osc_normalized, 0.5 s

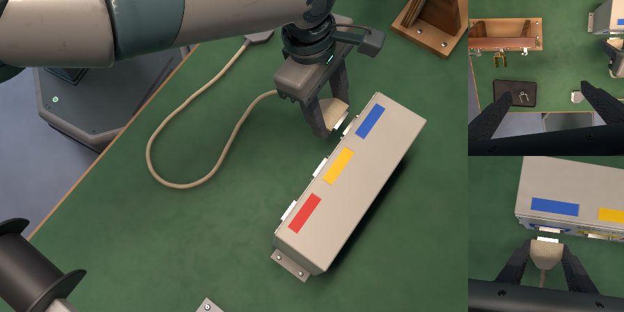R 789 -106 64, 33 -4 -94, -13 -99 0, 54. L 731 135 286, 0 0 -100, 0 -100 0, 128. Camera 829 -409 715, -21 24 -95, 87 49 -7

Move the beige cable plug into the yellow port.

[-0.023, -0.093, 0.003, 0.000, 0.000, 0.000, 0.32, -0.003, 0.001, 0.001, 0.000, 0.000, 0.000, -1.00]
